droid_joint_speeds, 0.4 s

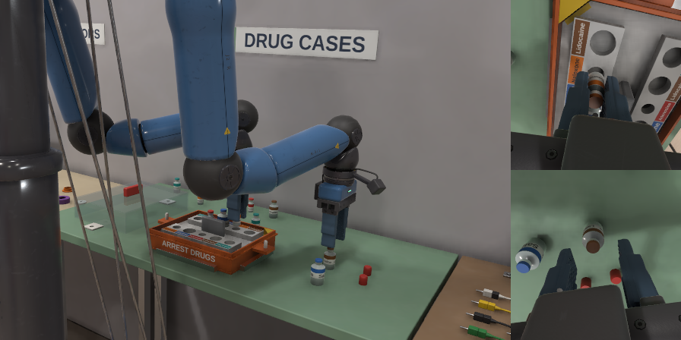R joints 13 -1 105 0 -104 -109, 416 -297 70, 0 0 -100, 100 10 0, 45. L joints -46 8 96 0 -104 -39, 363 -75 82, 0 0 -100, -100 -10 0, 17. Torso joints 752. Base. Camera -490 -747 449, 78 58 -23, 60 -80 5

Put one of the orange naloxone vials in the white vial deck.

[-0.01, -0.04, -0.22, 0.00, 0.26, 0.01, 0.52, 0.00, -0.01, -0.10, 0.00, 0.11, 0.00, 0.88, 0.000, 0.000, 0.000, 0.000]
